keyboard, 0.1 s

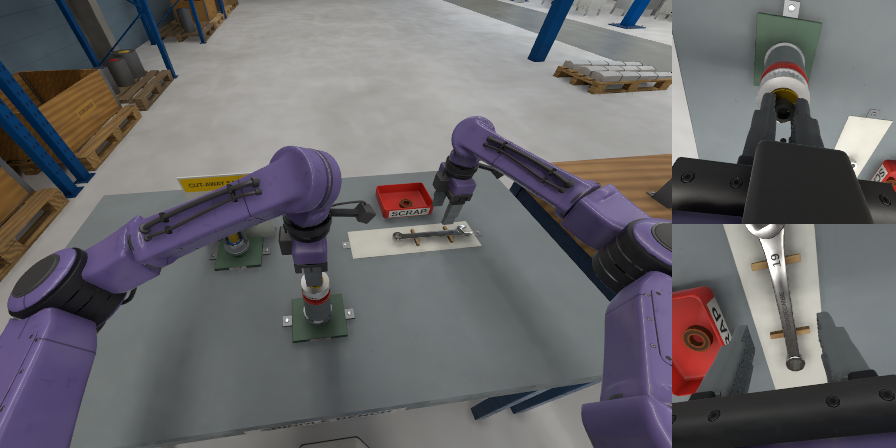R 282 486 520, -1 100 1, 12 1 -99, 59. L -40 414 276, 0 100 0, -8 0 100, 18. Base. Head -7 46. Camera 594, 0 72 70, 100 0 0

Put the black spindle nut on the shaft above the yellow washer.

L> e7 x18
